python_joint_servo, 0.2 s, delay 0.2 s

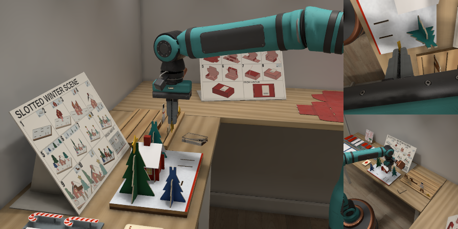R joints 5 -8 109 -1 79 71, 573 -46 151, 0 -1 -100, 97 25 0, 2. Base. Camera 104 933 548, 41 -85 -33, -90 -43 0
arm.servo_j([0.086, -0.135, 1.896, -0.009, 1.380, 1.234])
arm.gripper.move(0.002)
base.move(0.000, 0.000, 0.000)

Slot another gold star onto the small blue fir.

arm.servo_j([-0.138, -0.217, 1.945, -0.001, 1.416, 1.455])
arm.gripper.move(0.000)
